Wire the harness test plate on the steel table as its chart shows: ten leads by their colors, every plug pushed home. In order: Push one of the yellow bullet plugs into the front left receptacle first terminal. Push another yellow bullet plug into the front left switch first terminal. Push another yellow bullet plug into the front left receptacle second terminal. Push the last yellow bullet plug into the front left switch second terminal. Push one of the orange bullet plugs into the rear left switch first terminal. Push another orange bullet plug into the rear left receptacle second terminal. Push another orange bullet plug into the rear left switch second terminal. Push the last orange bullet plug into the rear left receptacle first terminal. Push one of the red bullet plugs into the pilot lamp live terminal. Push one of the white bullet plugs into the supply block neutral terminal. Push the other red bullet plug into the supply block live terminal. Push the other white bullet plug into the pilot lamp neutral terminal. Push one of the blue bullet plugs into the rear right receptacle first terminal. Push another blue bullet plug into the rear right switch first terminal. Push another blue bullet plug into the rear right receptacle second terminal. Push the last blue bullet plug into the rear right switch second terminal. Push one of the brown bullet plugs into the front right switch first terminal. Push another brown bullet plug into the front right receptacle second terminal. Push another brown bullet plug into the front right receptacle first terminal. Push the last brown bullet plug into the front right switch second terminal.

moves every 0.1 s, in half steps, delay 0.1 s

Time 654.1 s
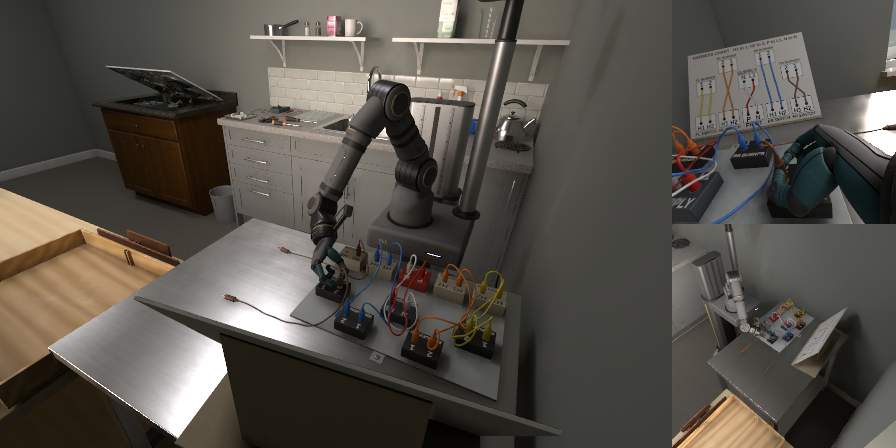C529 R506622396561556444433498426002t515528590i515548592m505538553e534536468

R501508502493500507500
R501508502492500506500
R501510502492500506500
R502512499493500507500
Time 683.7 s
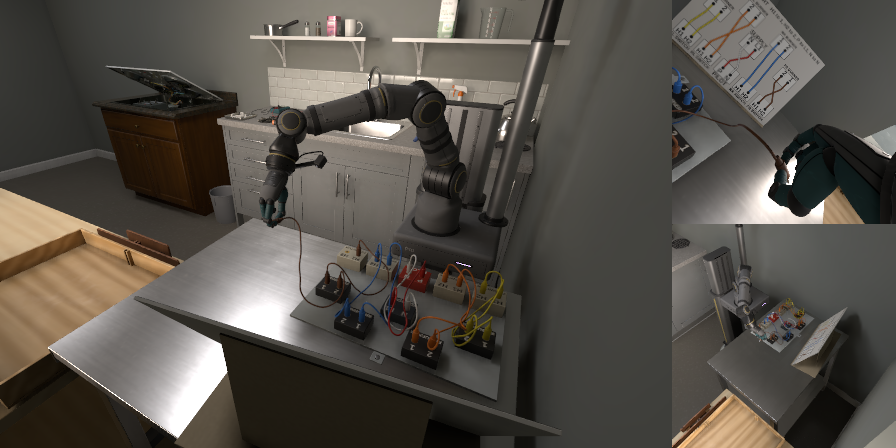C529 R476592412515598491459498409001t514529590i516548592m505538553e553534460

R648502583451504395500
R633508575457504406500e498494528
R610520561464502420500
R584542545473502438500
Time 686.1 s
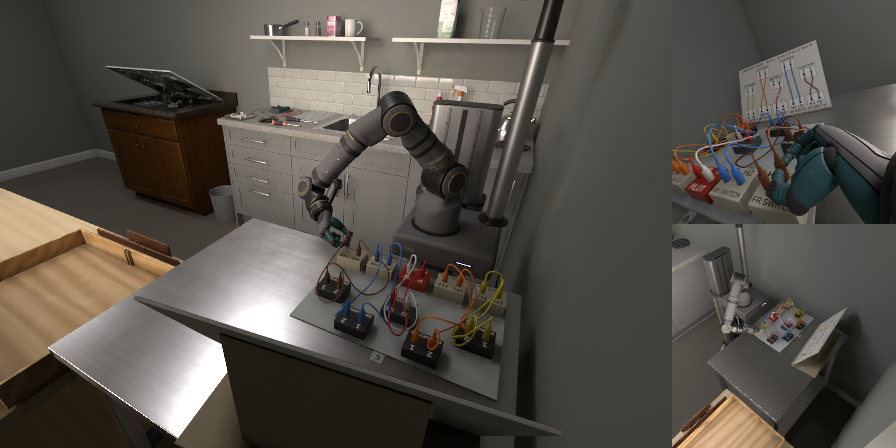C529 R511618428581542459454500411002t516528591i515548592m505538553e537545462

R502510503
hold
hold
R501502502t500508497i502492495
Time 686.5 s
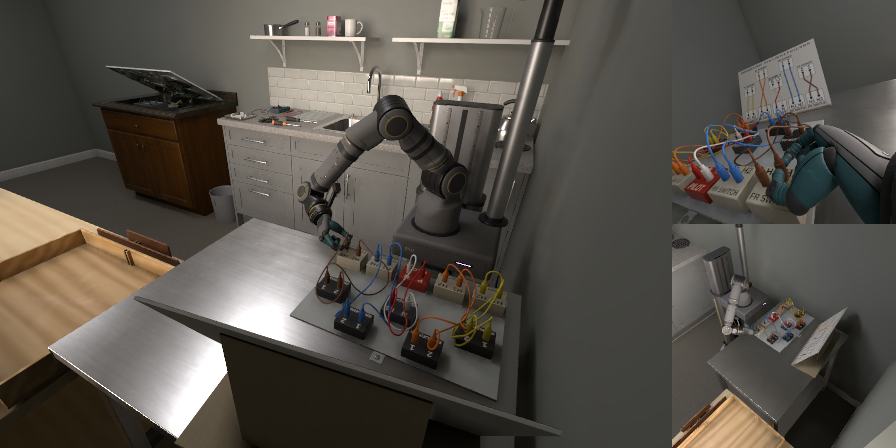C529 R511619429581542459454500411002t516528590i515548592m505538553e536545462

Rt500509496i502491494
Rt500511495i502489493
Rt501512494i502488492
Rt501514493i502487491
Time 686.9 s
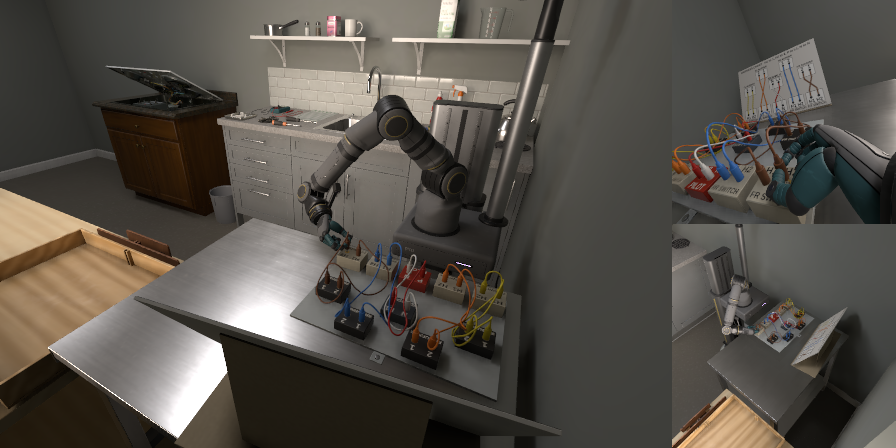C529 R511619429581542459454500411002t516528590i517547592m505538553e536545462

Rt501513494i501488492
Rt501514493i502487491
Rt502515492i503486490
R500502500t502518490i504483488
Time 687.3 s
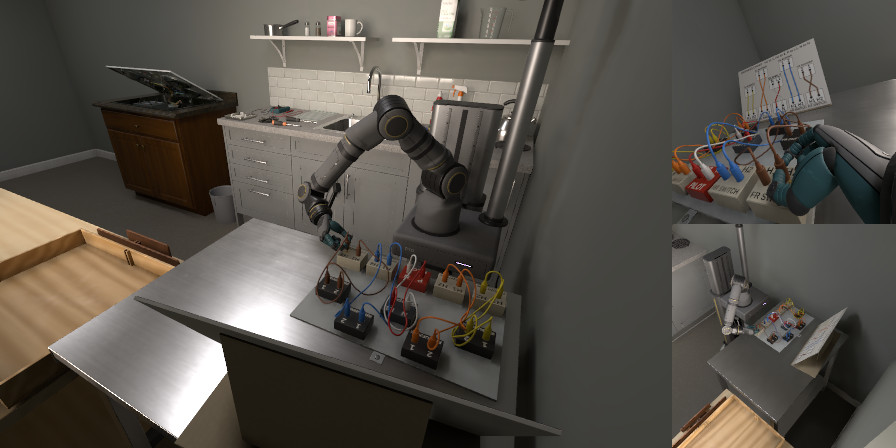C529 R511619429581542459454500411002t515529590i515548592m505538553e536545462

R500506500t502519489i504482487
R500508500504500505500
R500506500507500513500
R500504500511500519500
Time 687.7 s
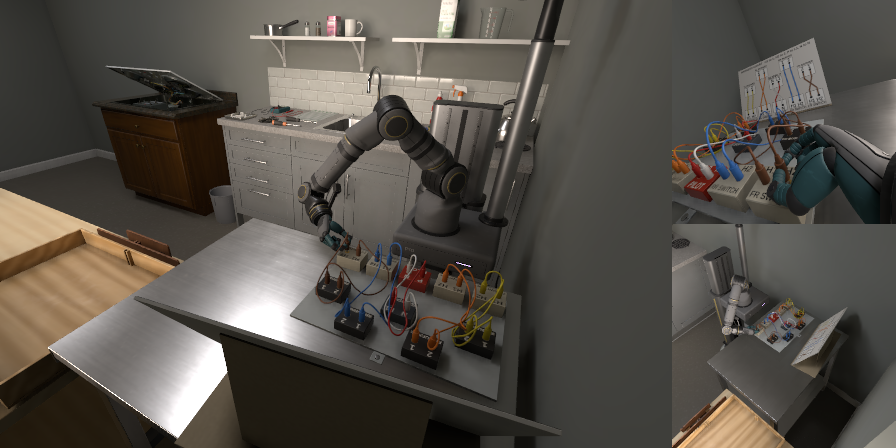C529 R511620429579545459454500411001t515529590i516548592m505538553e537545462

R500502500512500523500
R498502501511500522500
R498504501504500516500
R497506502498500511500
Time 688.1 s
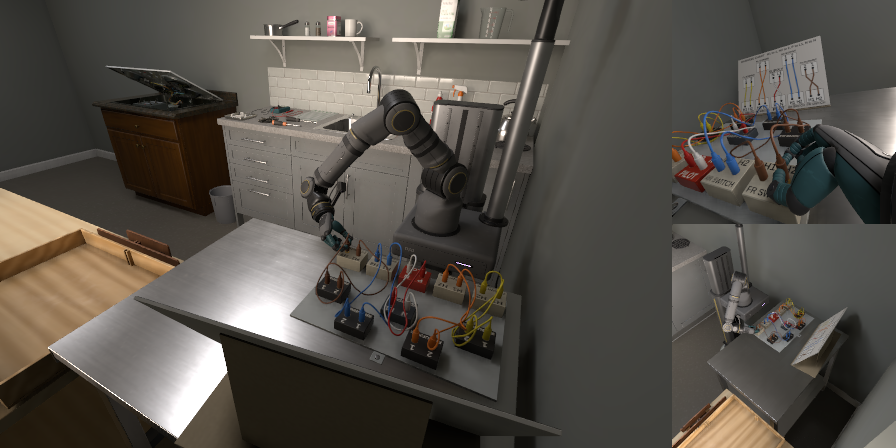C529 R511620429574556462455499411001t516529590i516548592m505538553e541541462

R497508502495500506500
R497508502492500503500
R498510501492500503500
R498510501491500504500
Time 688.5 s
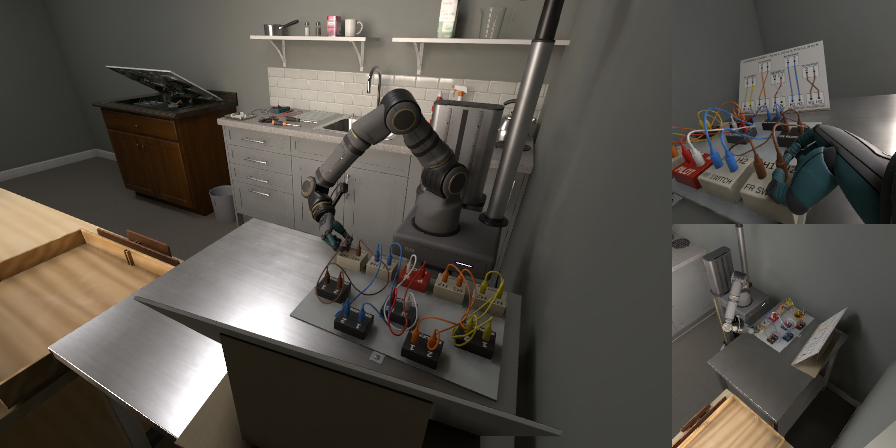C529 R511621429572556459455494411001t517529590i516548592m505538553e540542462

R500510500492500506500
R500512500492500503500
R500512500492500503500
R498512501492500503500
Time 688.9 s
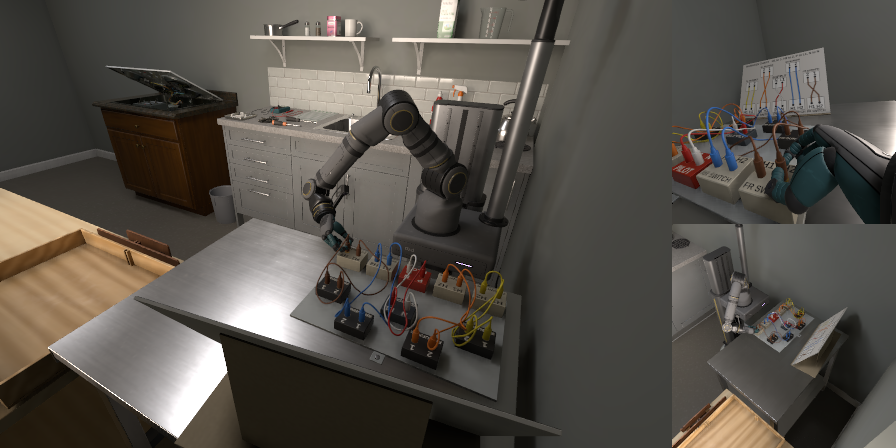C529 R511621429571556457455489411001t518529590i516548591m505538553e539543462

R498514501494500505500
R500512500492500503500
R500510500492502503500
R500512500492502503500
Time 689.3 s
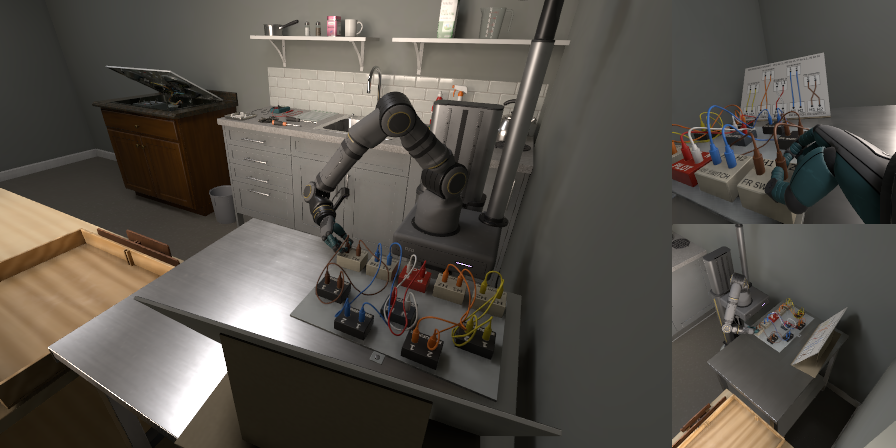C529 R511622429570555454455484412001t518529590i516548591m505538553e538544463

R500512500494500505500
R500514500495500504500
R500516500
hold
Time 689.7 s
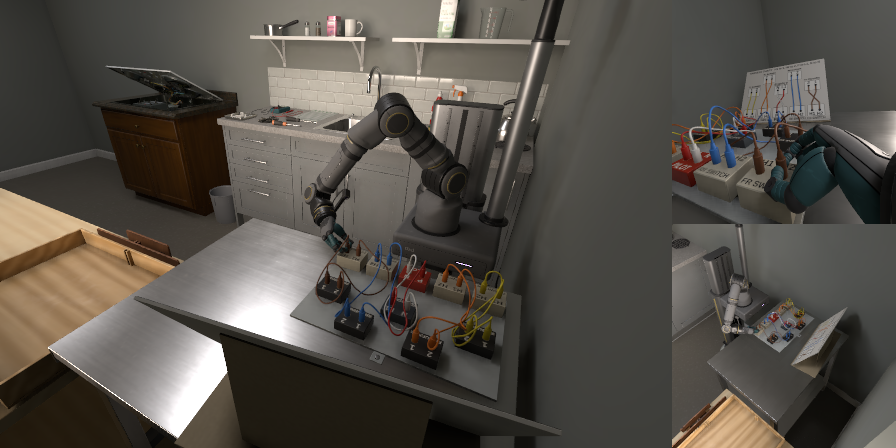C529 R511623429569555453456480413000t519530590i516548591m505538553e537544463

hold
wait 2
R500506500t499509496i502490495
R500502500t499500500i500499500
R502500499t499499500i499501500
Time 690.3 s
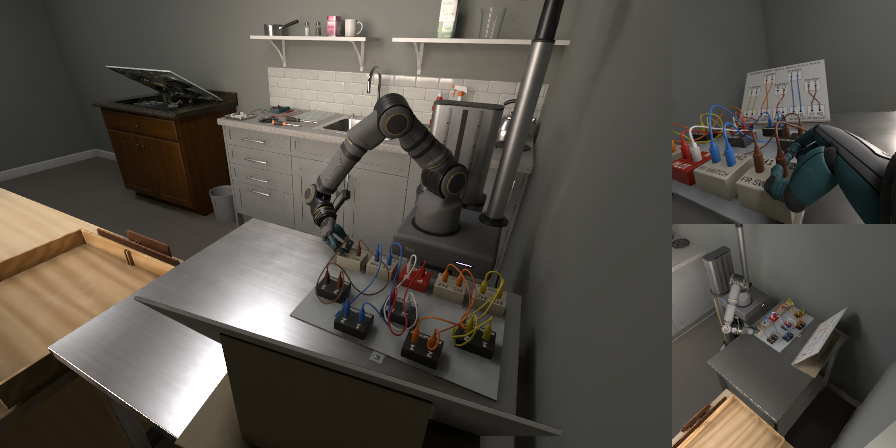C529 R511623429568555453455480413000t521530589i518548592m505538553e537544463

Rt499498500i498501500
Rt499498500i499501500
Rt500497501i500502500
Rt498493502i499507499m500499504
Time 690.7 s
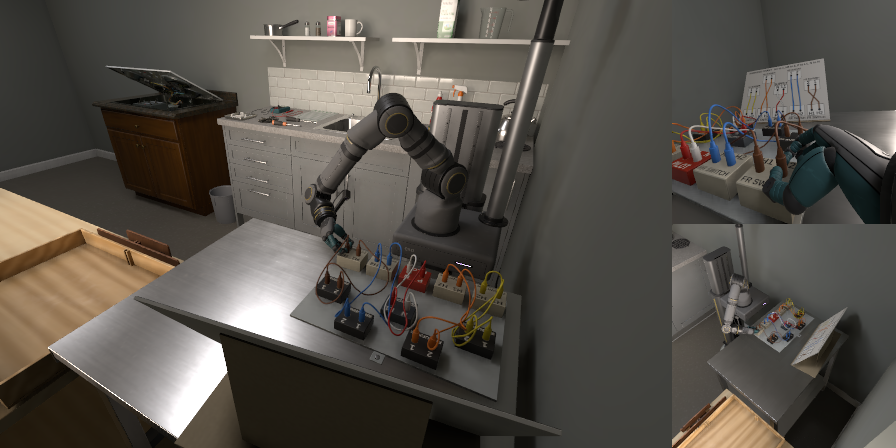C529 R511623429569555453455481413005t520527590i516551592m505538553e537544463

R499498498t496494501i498507499m500498506
Rt496497500i499504500m500498506
Rt497500499m500500505
Rt497500499m500501504
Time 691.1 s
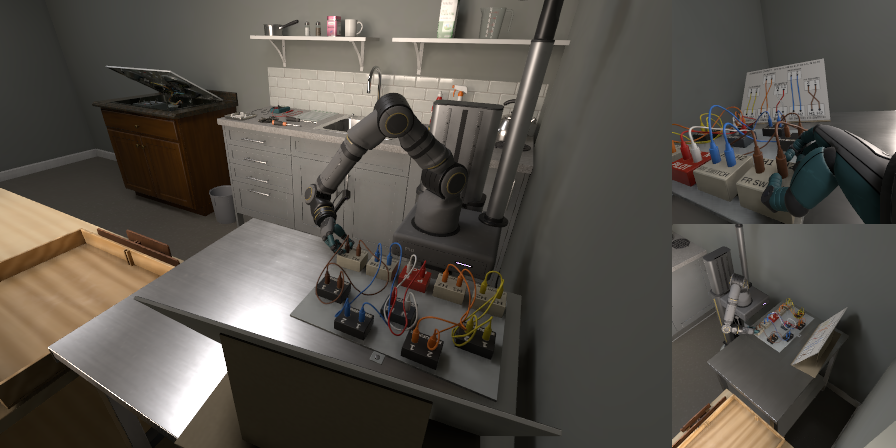C529 R511623429569555453455481413011t516522591i514557592m505536559e537544463

hold
R497492502
R490476507t498500501m500500501
R479440515t498500501
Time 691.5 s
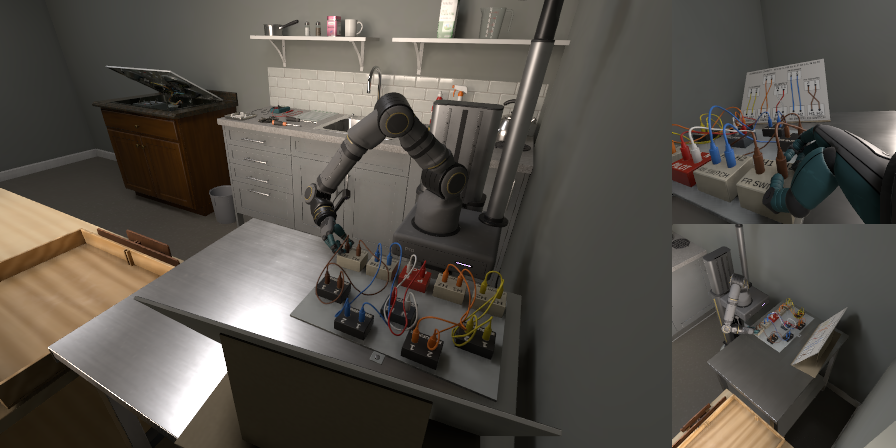C529 R511622429569555453455481413012t514522590i515557592m505537562e537544463

R466396522t500500501
R463358524
R468332521500502500500t501500500
R481334504506508501500
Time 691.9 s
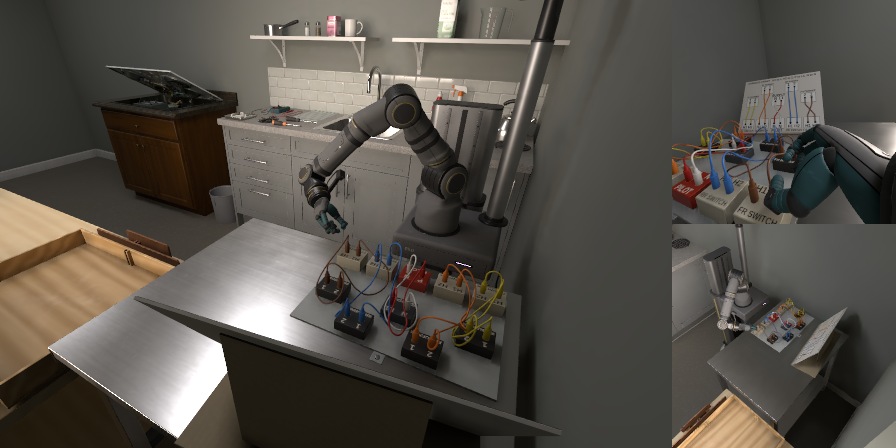C529 R505599433568556452455481413012t514522591i515557592m505537562e545537468

R498358480516518501500
R512400455527528503500
R519442437535536504500
R519472434534536505500
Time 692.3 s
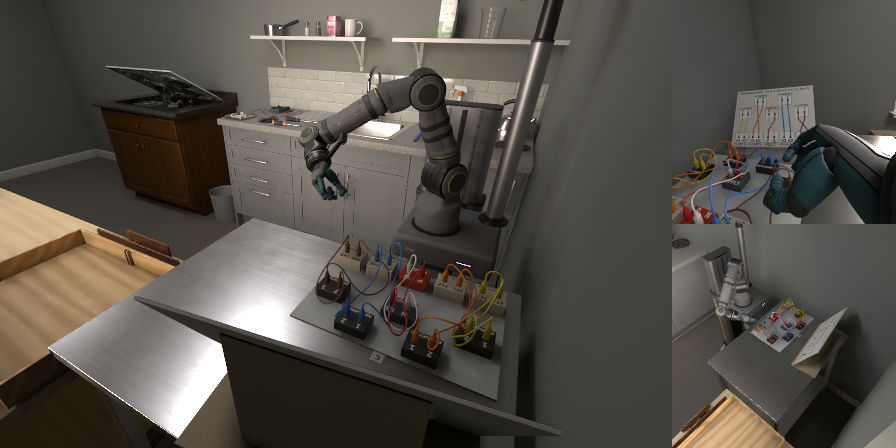C529 R506584426560564452443492418012t514522591i515557592m505537562e561528472

R516488444529532506500
R509494461520522503500
R505498479511514502500
hold
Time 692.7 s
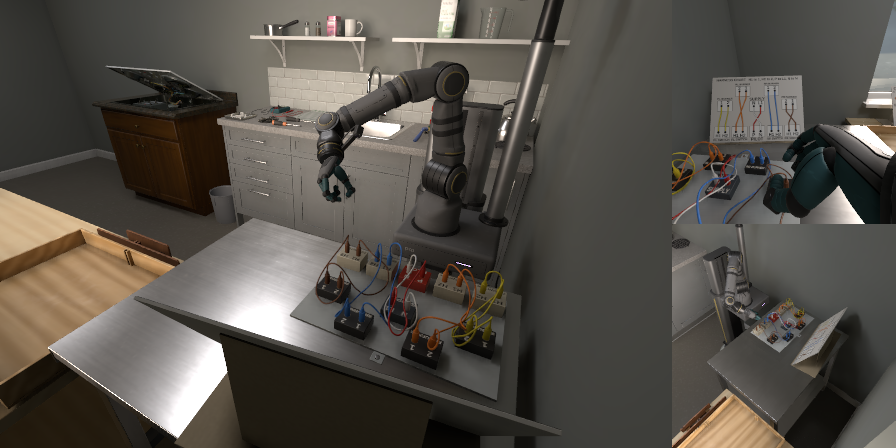C529 R508583420553570452433500425012t514522591i515557592m505537562e571525476

R500500497501502502500
hold
hold
hold
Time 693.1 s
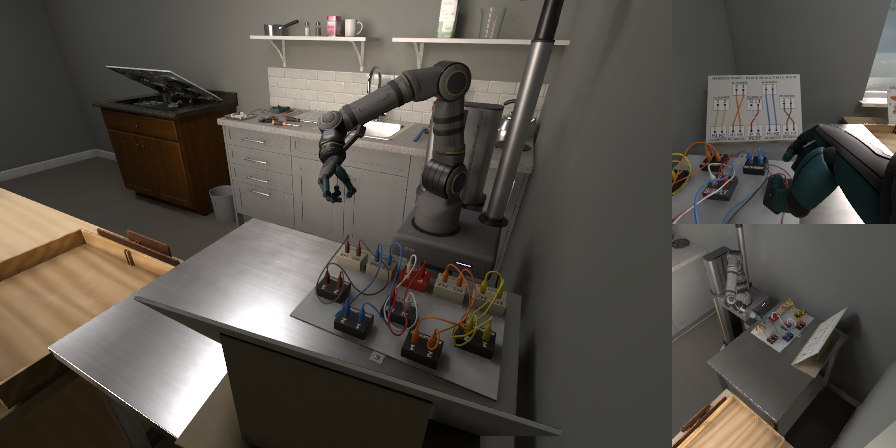C529 R508583420552571452433499426012t514522591i515557592m505537562e572525477

hold
hold
hold
hold
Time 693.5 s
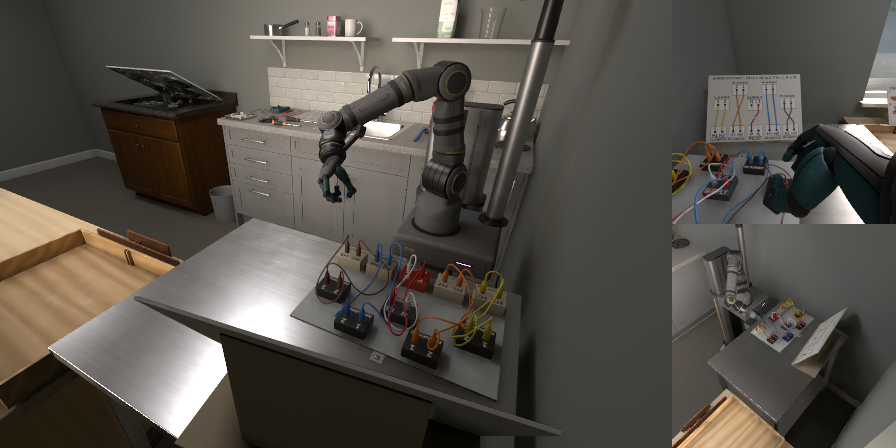C529 R508583420552571452433499426012t514522591i515557592m505537562e572525477

hold
hold
hold
hold
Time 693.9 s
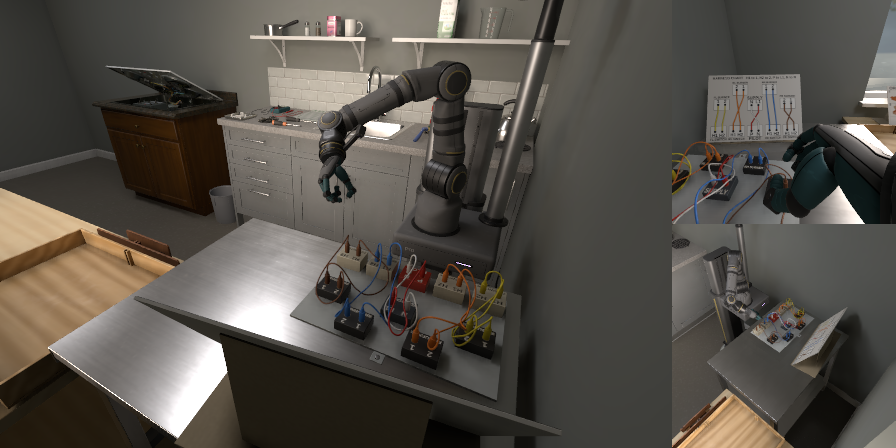C529 R508583420552571452433499426012t514522591i515557592m505537562e572525477

done
